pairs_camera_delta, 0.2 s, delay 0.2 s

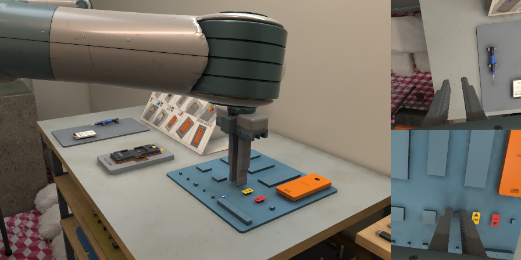R 101 114 812, 0 94 33, 53 28 -80, 17. L -399 -193 1291, 0 95 32, 58 26 -77, 23. Base. Camera 402, 0 -94 -33

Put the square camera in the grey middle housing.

R: position x=+0 y=+0 z=+0 rotation rx=+0.0 ry=+0.0 rz=+0.1 grip=-5 | L: position x=+0 y=+0 z=+0 | base forward=+0 left=+0 turn_left=+0.0
